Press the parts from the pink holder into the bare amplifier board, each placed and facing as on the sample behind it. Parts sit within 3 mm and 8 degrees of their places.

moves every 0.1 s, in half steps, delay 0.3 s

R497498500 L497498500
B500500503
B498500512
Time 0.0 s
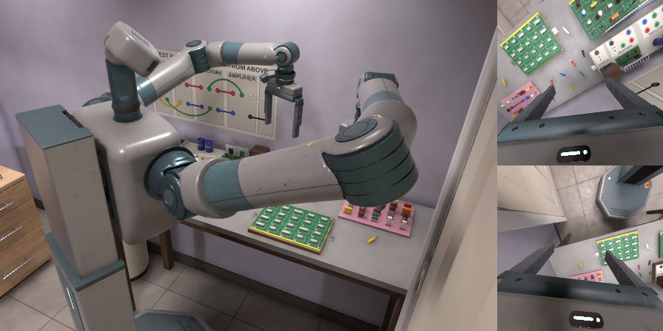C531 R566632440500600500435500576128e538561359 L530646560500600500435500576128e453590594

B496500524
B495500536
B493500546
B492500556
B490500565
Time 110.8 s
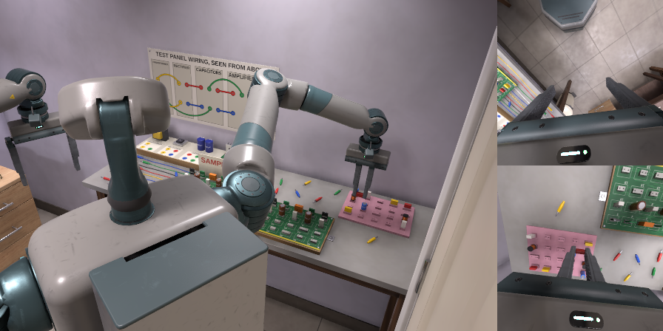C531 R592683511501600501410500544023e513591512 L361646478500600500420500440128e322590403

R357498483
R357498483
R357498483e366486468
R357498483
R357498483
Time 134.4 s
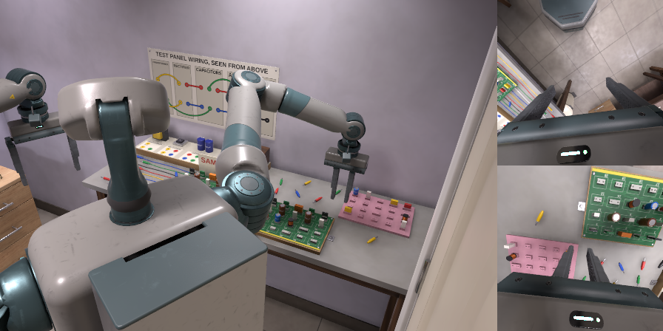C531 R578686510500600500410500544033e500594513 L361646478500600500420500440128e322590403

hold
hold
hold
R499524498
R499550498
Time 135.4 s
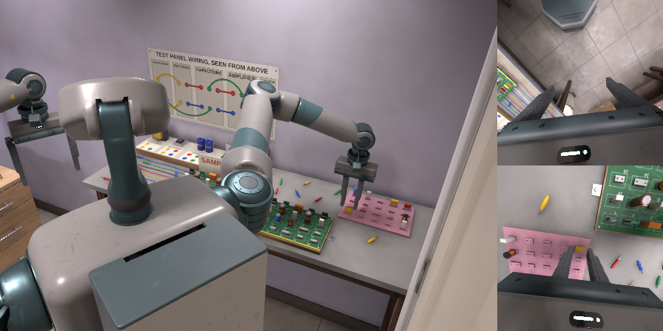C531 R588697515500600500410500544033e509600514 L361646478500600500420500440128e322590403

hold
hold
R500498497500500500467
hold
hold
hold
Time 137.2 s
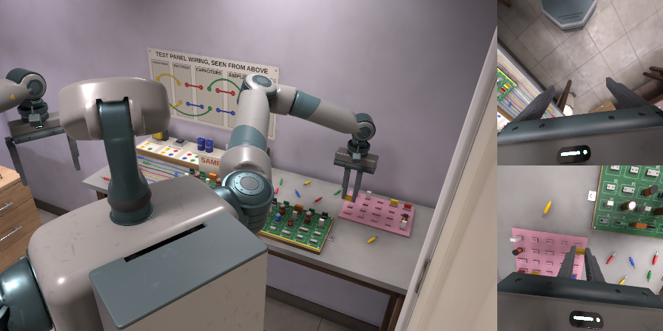C531 R586687513500600500411500545023e506596514 L361646478500600500420500440128e322590403

R385494428
R385498425
R388498428498498501500
R397500434
R414508446
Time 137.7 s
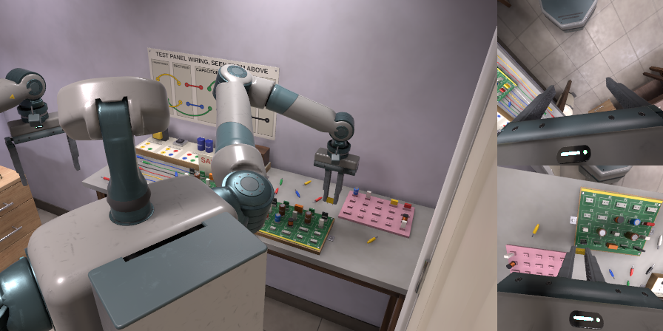C531 R566682501501600501410500544023e488589512 L361646478500600500420500440128e322590403

R437518458
R462534474
R482548486
R495558494
R499558496e509538511
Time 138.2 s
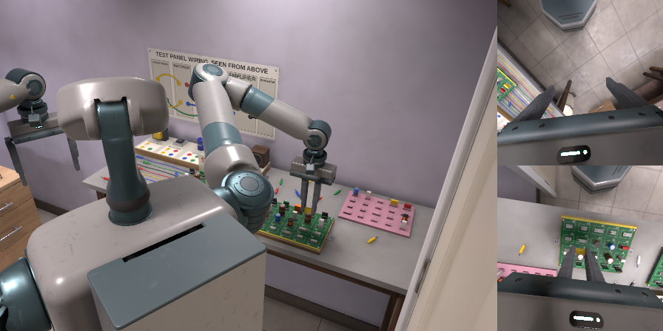C531 R548684490501600500410500544023e472587508 L361646478500600500420500440128e322590403

R500542497
hold
hold
hold
hold
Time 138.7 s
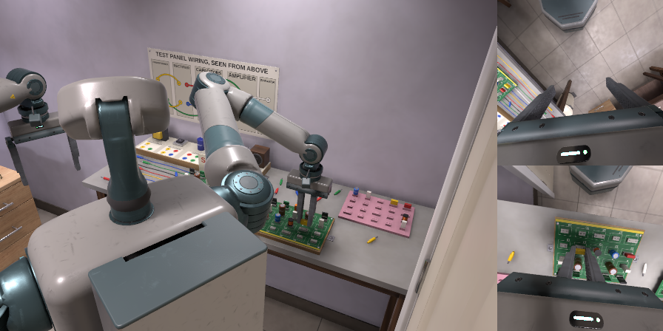C531 R546694489500600500410500544023e472594510 L361646479500600500420500440128e322590403

hold
R499504498
R499510498
R499516498
R500518497
R499524498
R498530497
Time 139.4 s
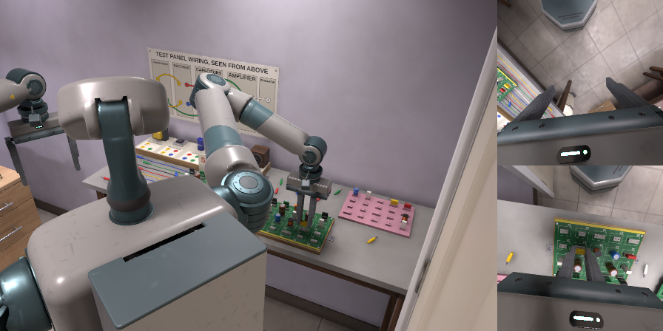C531 R546696489500600500410500544023e472595511 L361646478500600500420500440128e322590403

R496528498
hold
hold
hold
R499510498
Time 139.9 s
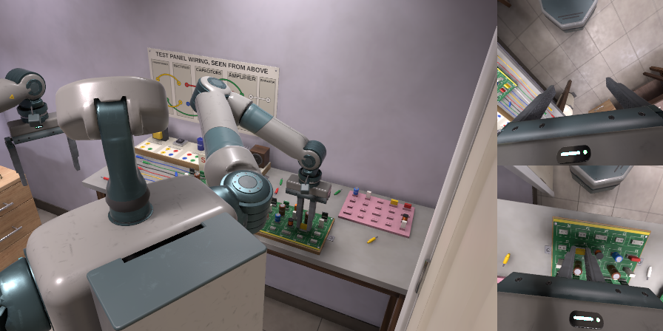C531 R546699489501600501410500544023e473597511 L361646478500600500420500440128e322590403

R499502498498500501514
R500500497
R500500497
hold
R499490496
R499470496
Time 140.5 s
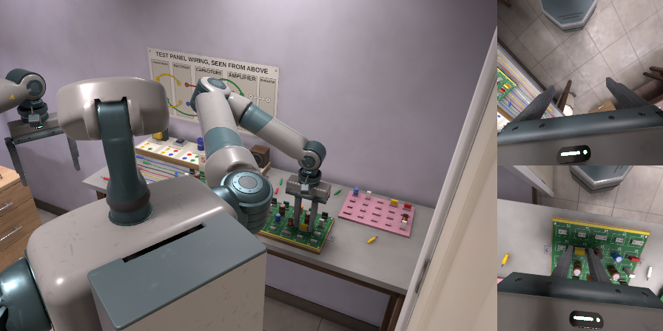C531 R546700489500600500410500544037e472598511 L361646478500600500420500440128e322590403

R500446500
R505428503
R514426512500500500491
R532440528
R553460548
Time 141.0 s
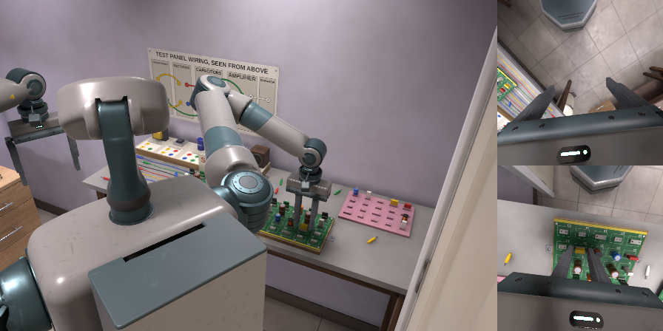C531 R546696489500600500410500544037e472595511 L361646478500600500420500440128e322590403

R573478564
R586490577e567506514
R594496584
R594498587
R594498587
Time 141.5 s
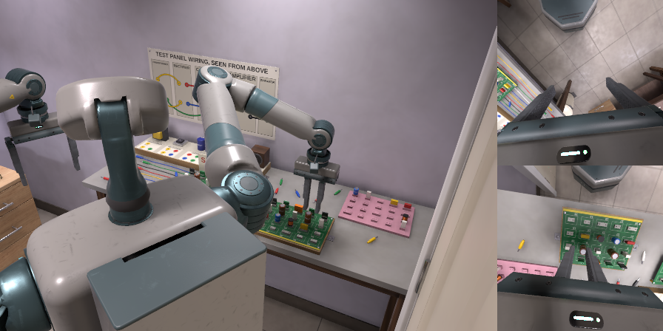C531 R554685496500600500410500544028e476589510 L361646478500600500420500440128e322590403

R594498587
R595498588503502500500
R596498587
R596496587
R595498585
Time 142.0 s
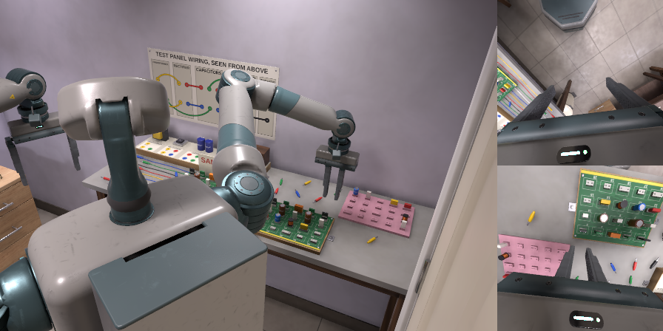C531 R573685514500600499410500544028e492593513 L361646478500600500420500440128e322590403

R590510582
R581524574
R564528559
R547524544
R528512526
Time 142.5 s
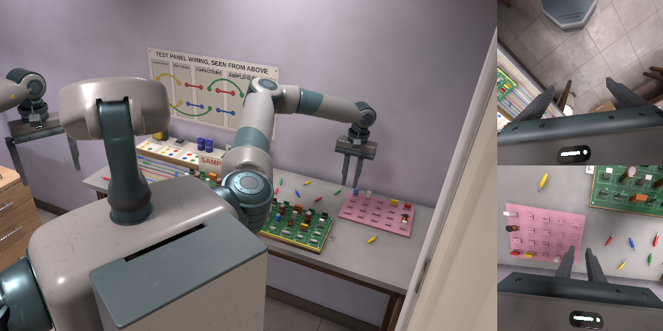C531 R592685532499600499410500544028e512599513 L361646478500600500420500440128e322590403

hold
hold
hold
R499498498
hold
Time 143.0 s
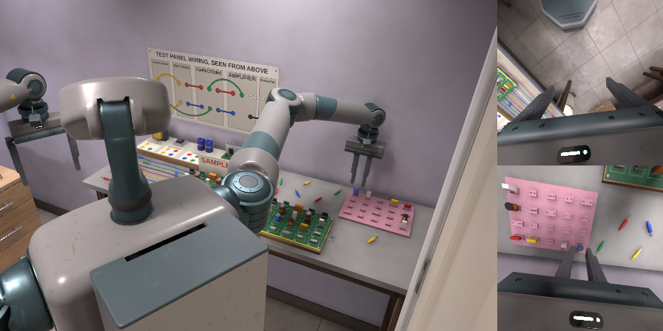C531 R602690541499600499410500545028e524605512 L361646478500600500420500440128e322590403

R499512498
R498538497
R498556497
R498556497
R500540497
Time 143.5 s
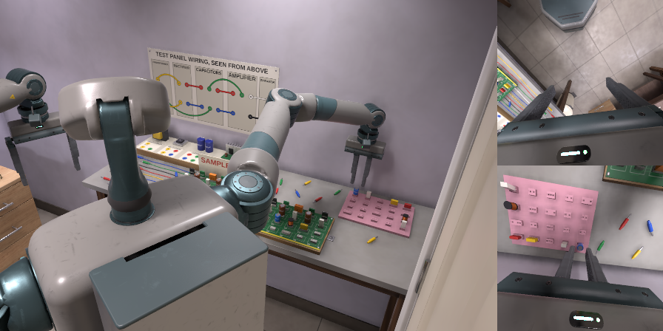C531 R602691541500600500410500544028e524605512 L361646478500600500420500440128e322590403

R500522497
hold
hold
hold
R500498497502500499472
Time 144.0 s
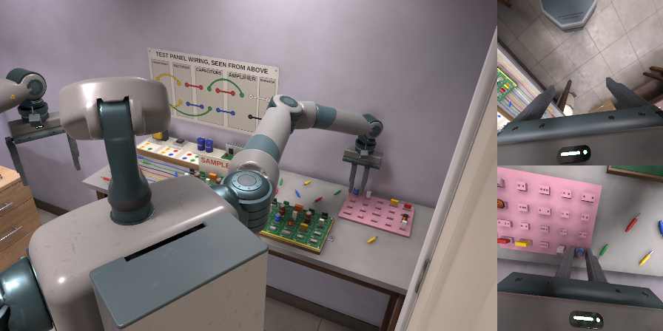C531 R602700542500600500410500544028e525611512 L361646479500600500420500440128e322590403

hold
hold
hold
hold
hold
R498484497
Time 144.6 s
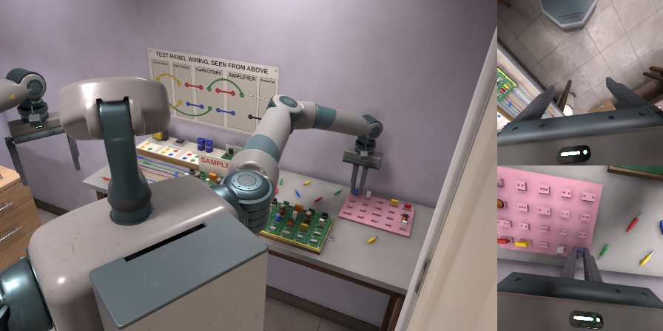C531 R602701541500600501410500544016e525611512 L361646478500600500420500440128e322590403

R498470497
R498444497
R499426496
R492422486
R482428474
R462444448
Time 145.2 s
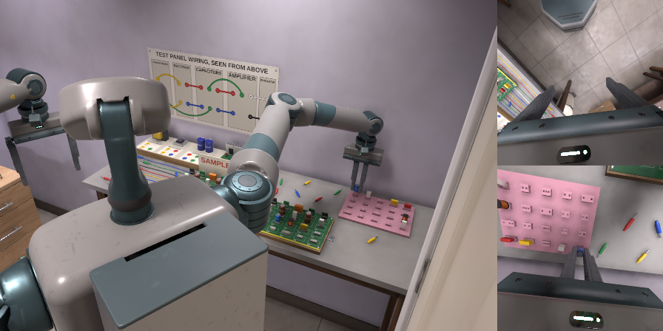C531 R602697541500600501410500545016e524609512 L361646478500600500420500440128e322590403

R445458426
R427474407
R418486396
R415494389e410468502
R414498387e418470499
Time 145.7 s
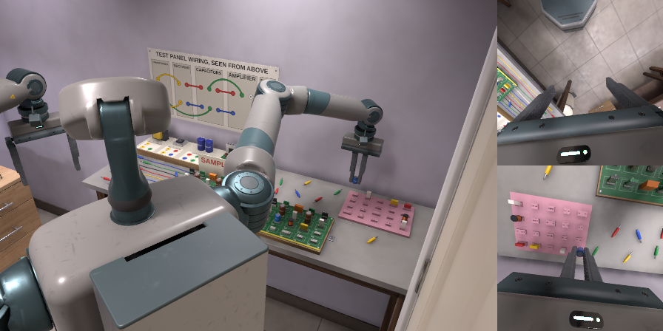C531 R595684533500600501410500544016e516599513 L361646478500600500420500440128e322590403

R413498386e422468495
R413498386496498501500
R413498386
R414500387
R418500392
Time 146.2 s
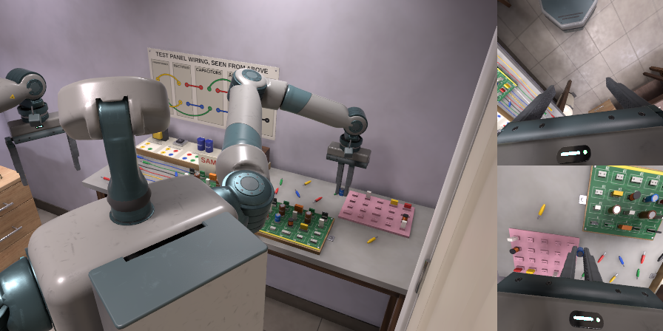C531 R580683514501600502410500545016e499592513 L361646478500600500420500440128e322590403

R424502400
R437508417
R451518434
R471534459
R486550478
